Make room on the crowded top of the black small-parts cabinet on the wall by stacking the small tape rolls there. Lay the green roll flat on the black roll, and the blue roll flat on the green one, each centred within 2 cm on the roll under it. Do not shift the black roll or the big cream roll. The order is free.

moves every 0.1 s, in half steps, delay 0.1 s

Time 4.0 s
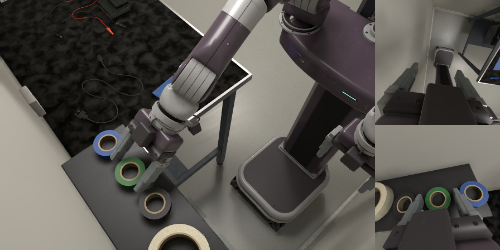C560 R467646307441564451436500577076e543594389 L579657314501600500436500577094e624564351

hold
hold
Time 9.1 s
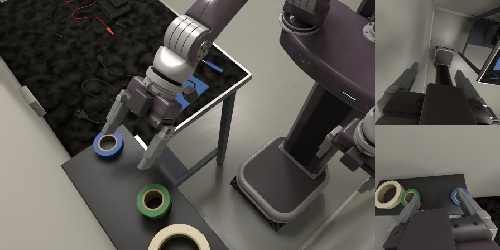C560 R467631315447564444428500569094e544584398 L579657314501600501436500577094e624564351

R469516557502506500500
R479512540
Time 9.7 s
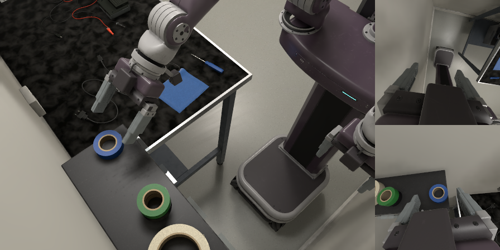C560 R459636329445564446430500572094e541583404 L579657314501600501436500577094e624564351

hold
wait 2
R504498500
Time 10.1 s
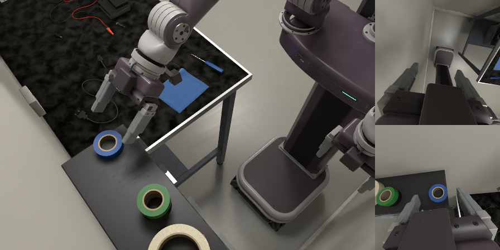C560 R459636329445564447430500572094e541583404 L579657314501600500436500577094e624564351

hold
hold
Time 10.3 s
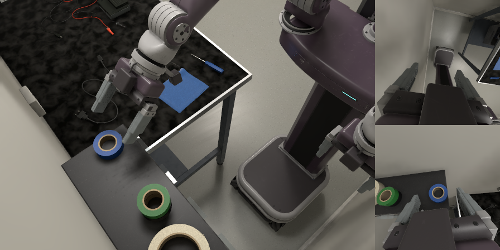C560 R459636329445564447430500572094e542583404 L579657314501600500436500577094e624564351

hold
R496510496
R489522489
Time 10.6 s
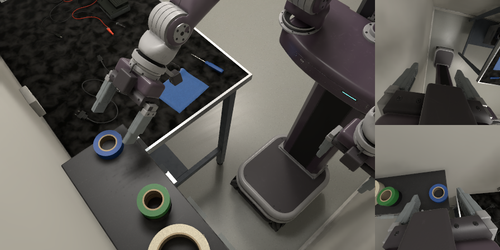C560 R459636329445564447430500572094e542583404 L579657314501600500436500577094e624564351

R482536482
R480542478
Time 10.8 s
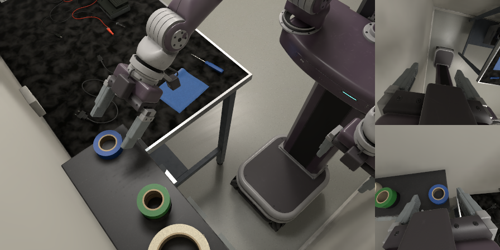C560 R457639327445564447430500572094e540585403 L579657314501600500436500577094e624564351

R484536482
R489522489
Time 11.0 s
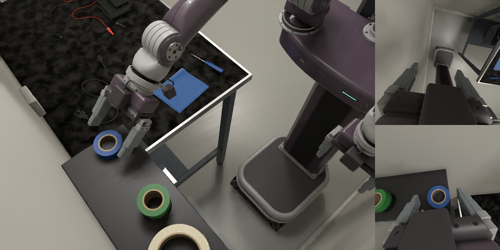C560 R455644324445565447430500572094e537589400 L579657313501600500436500577094e624564351

R494510495
R498506498
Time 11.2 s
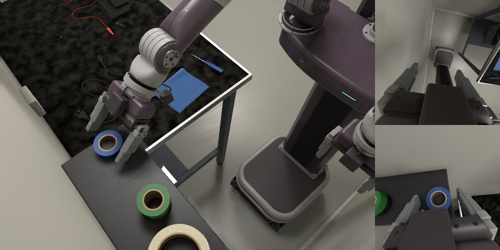C560 R454646323445565447430500572094e536591399 L579657313501600501436500577094e624564351

hold
R502500500
